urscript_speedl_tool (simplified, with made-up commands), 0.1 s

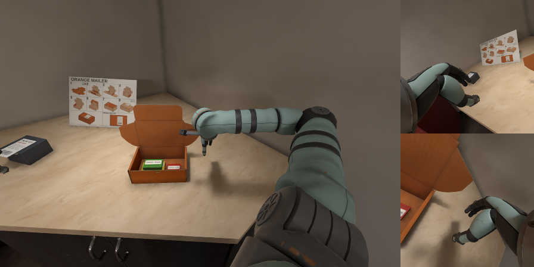R 43 410 493, 0 100 0, 26 0 97, 55, tips 12 5 105, 18 73 106, 3 73 106. L -384 229 216, -4 88 47, 74 34 -58, 34, tips 13 -16 104, 18 -63 105, 3 -62 105. Base. Head -48 32. Camera 553, 2 57 82, 100 -4 0

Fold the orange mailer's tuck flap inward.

right: speedl(in_tool([-0.005, 0.000, -0.005, 0.00, 0.00, 0.00]), a=5)
right: rq_move(81)
right: set_thumb([0.000, 0.000, 0.000])
right: set_index([0.000, 0.000, 0.000])
right: set_middle([0.000, 0.000, 0.000])
left: speedl(in_tool([0.000, 0.000, 0.000, 0.00, 0.00, 0.00]), a=5)
left: rq_move(147)
left: set_thumb([0.000, 0.000, 0.000])
left: set_index([0.000, 0.000, 0.000])
left: set_middle([0.000, 0.000, 0.000])
set_base([0.050, 0.085, -0.49])
set_head([0.00, 0.00])
